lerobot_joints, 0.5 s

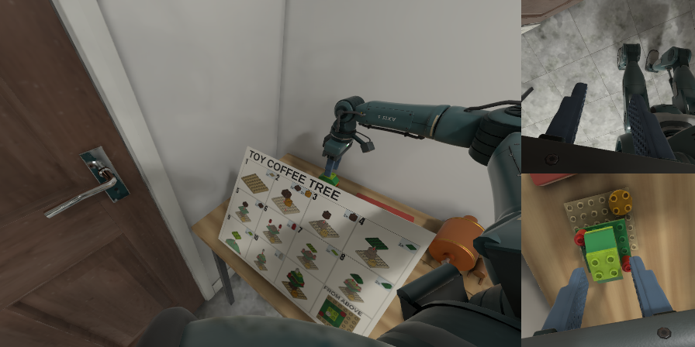R joints 93 62 -105 76 -85 78 -13, 503 -446 129, 0 0 -100, -45 89 0, 42. L joints 160 62 -111 112 -43 115 47, 274 284 477, 0 -1 -100, -15 -99 0, 42. Torso joints 376. Base. Camera 108 -31 553, 71 -28 -65, -37 -93 0
{"right_j1.pos": 93.3, "right_j2.pos": 62.1, "right_j3.pos": -105.3, "right_j4.pos": 75.9, "right_j5.pos": -85.3, "right_j6.pos": 78.4, "right_j7.pos": -13.5, "right_grip.pos": 38, "left_j1.pos": 160.3, "left_j2.pos": 62.1, "left_j3.pos": -111.5, "left_j4.pos": 112.3, "left_j5.pos": -43.2, "left_j6.pos": 115.5, "left_j7.pos": 46.8, "left_grip.pos": 38, "t1.pos": 376.5, "forward.pos": 0.0, "left.pos": 0.0, "turn_left.pos": 0.0}

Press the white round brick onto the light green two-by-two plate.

{"right_j1.pos": 97.7, "right_j2.pos": 67.3, "right_j3.pos": -108.1, "right_j4.pos": 93.2, "right_j5.pos": -87.8, "right_j6.pos": 78.9, "right_j7.pos": -8.1, "right_grip.pos": 30, "left_j1.pos": 160.2, "left_j2.pos": 62.2, "left_j3.pos": -111.5, "left_j4.pos": 112.5, "left_j5.pos": -43.3, "left_j6.pos": 115.4, "left_j7.pos": 46.9, "left_grip.pos": 38, "t1.pos": 377.6, "forward.pos": 0.0, "left.pos": 0.0, "turn_left.pos": 0.0}
